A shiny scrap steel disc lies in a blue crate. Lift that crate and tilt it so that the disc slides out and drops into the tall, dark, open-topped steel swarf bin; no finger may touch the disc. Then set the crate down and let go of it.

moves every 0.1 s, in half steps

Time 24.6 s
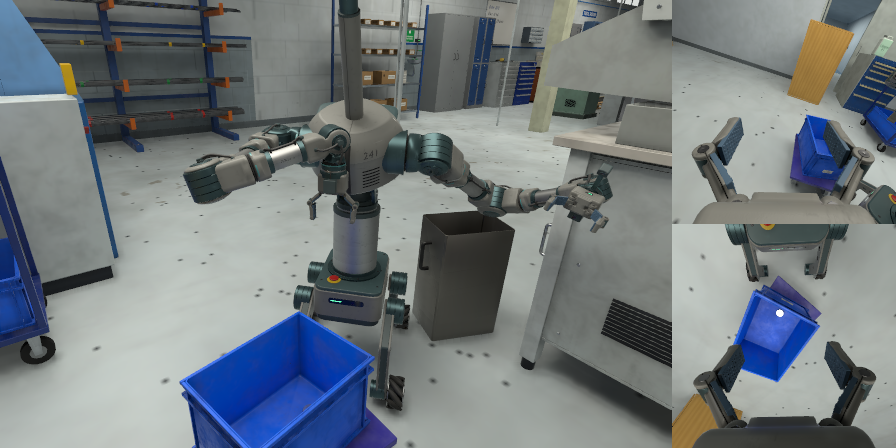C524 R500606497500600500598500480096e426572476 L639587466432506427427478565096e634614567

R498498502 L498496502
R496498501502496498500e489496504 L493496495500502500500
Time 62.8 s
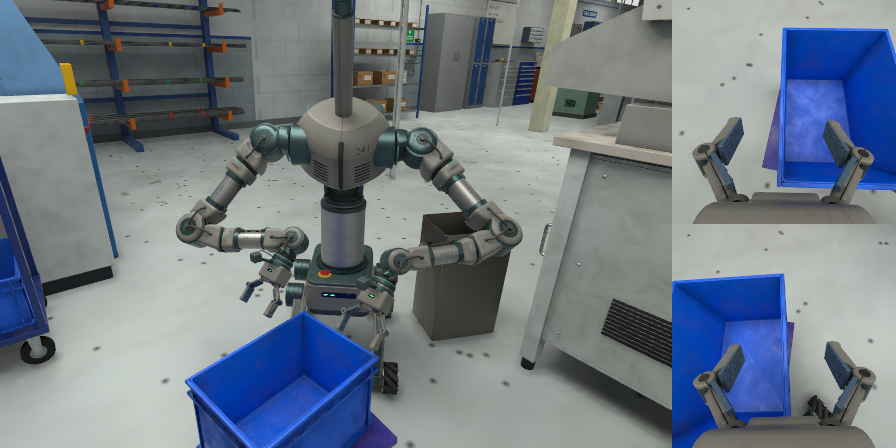C524 R448663477453570446426503567096e396627526 L515660443453570445426503568096e615615501

hold
L500496500
R498498502 L500494502
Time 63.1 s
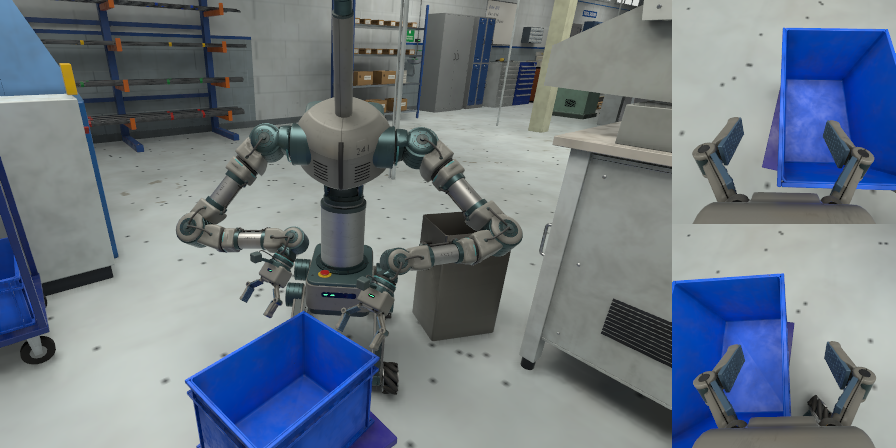C524 R448663477453570446426503567096e396627526 L515660443453570445426503568096e615615501

hold
hold
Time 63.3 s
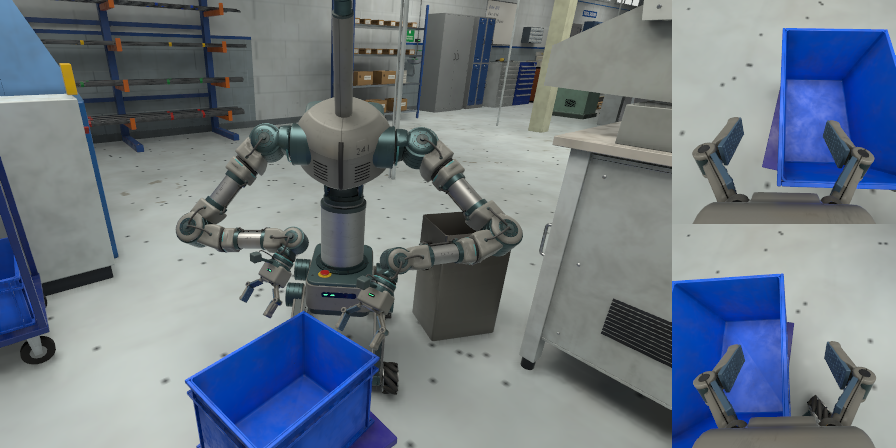C524 R448663477453570446426503567096e396627527 L515660443453570445426503568096e615615501

hold
hold
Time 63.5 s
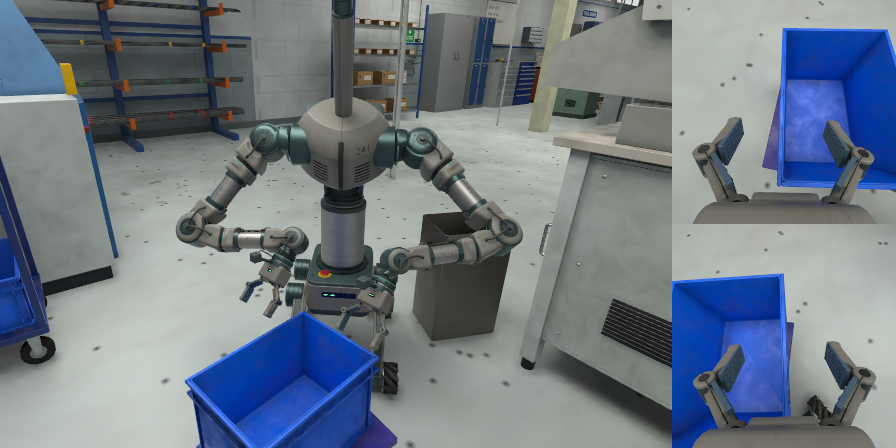C524 R448663477453570446426503567096e396627527 L515660443453570445426503568096e615615501

hold
R500496500
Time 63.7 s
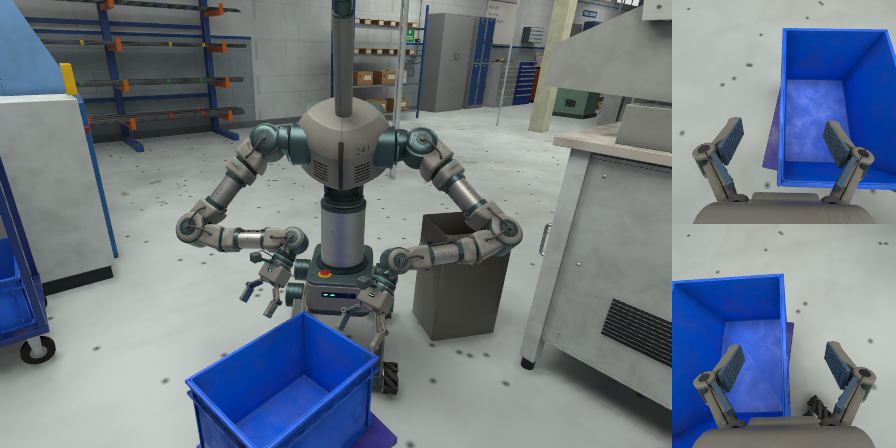C524 R448663477453570446426503567096e396627527 L515660443453570445426503568096e615615501

hold
hold
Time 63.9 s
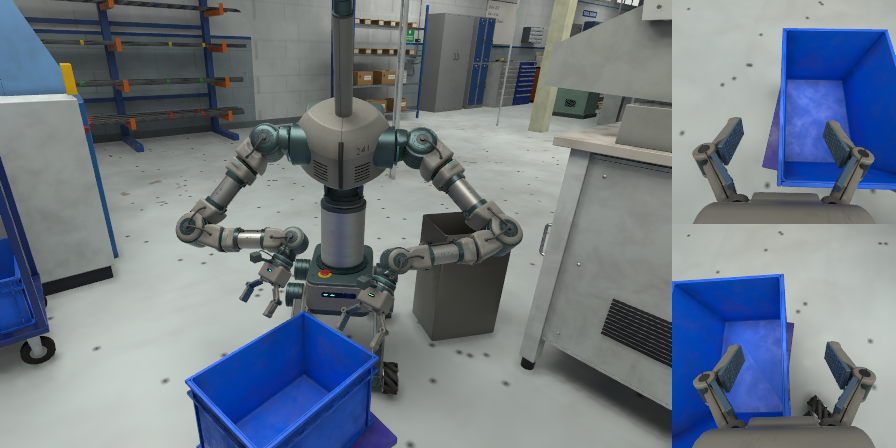C524 R448663477453570446426503567096e396627526 L515660443453570445426503568096e615615501

done
